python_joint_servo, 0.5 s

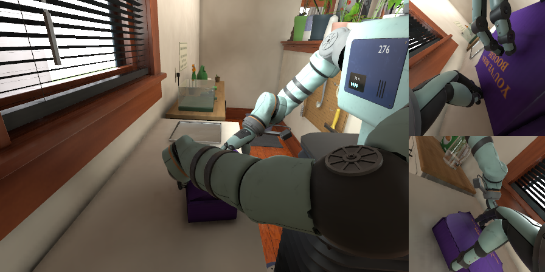R joints 34 24 -53 123 33 -89 66, 393 26 111, 18 13 -98, 80 55 22, 81, tips 18 -17 101, 18 80 106, 3 82 105. L joints 61 42 -71 83 105 -38 -24, 517 49 60, 4 -17 -99, -33 93 -17, 0, tips 12 -45 101, 18 -42 104, 3 -39 103. Torso joints 258. Base. Camera 433 537 424, 6 -92 -40, -100 -8 2
right.servo_j([0.589, 0.415, -0.932, 2.140, 0.580, -1.545, 1.154])
right.gripper.move(0.081)
right.move_thumb(0.018, -0.017, 0.101)
right.move_index(0.018, 0.080, 0.106)
right.move_middle(0.003, 0.082, 0.105)
left.servo_j([1.071, 0.740, -1.235, 1.447, 1.830, -0.659, -0.425])
left.gripper.move(0.000)
left.move_thumb(0.012, -0.045, 0.101)
left.move_index(0.018, -0.042, 0.104)
left.move_middle(0.003, -0.039, 0.103)
torso.move(0.258)
base.move(0.000, 0.000, 0.000)

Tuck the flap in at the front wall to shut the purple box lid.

right.servo_j([0.524, 0.481, -0.972, 2.070, 0.236, -1.148, 1.109])
right.gripper.move(0.062)
right.move_thumb(0.012, -0.002, 0.105)
right.move_index(0.018, 0.079, 0.106)
left.servo_j([1.070, 0.743, -1.238, 1.457, 1.828, -0.658, -0.418])
left.move_thumb(0.013, -0.048, 0.098)
left.move_index(0.018, -0.036, 0.102)
left.move_middle(0.003, -0.038, 0.104)
